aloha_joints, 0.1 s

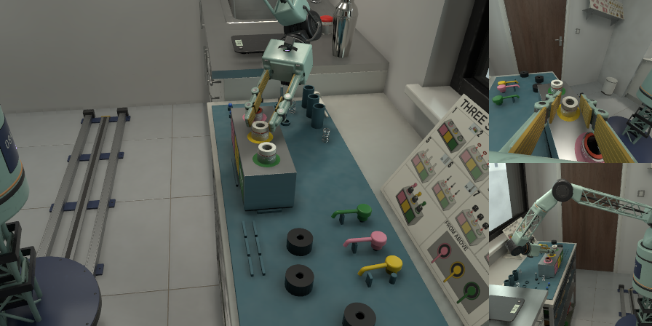R joints -3 68 75 -41 94 155, 759 -187 165, -61 -69 -39, -75 67 -1, 51. Torso joints 224. Base. Camera 413 -1088 716, 26 77 -58, 95 -31 0
[-0.049, 1.195, 1.310, -0.719, 1.637, 2.713, 0.29, 0.224, 0.000, 0.000, 0.000]

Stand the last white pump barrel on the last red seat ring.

[-0.054, 1.167, 1.326, -0.721, 1.625, 2.675, 0.13, 0.224, 0.000, 0.000, 0.000]
